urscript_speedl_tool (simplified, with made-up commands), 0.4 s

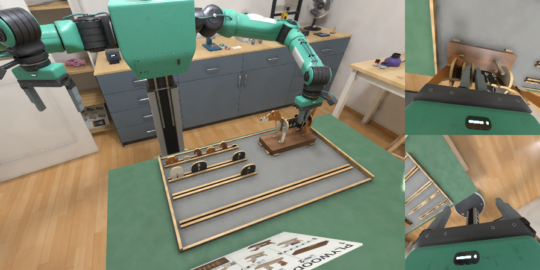R -426 296 504, 0 100 1, -100 0 7, 110. L 430 541 739, 0 100 1, -94 0 -33, 12. Base. Camera 687, -2 64 77, 100 3 0

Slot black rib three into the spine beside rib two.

right: speedl(in_tool([0.000, 0.000, 0.000, 0.00, 0.00, 0.00]), a=5)
right: rq_move(0)
left: speedl(in_tool([-0.001, 0.000, -0.045, 0.00, 0.00, 0.00]), a=5)
left: rq_move(227)
set_base([0.000, 0.000, 0.000])
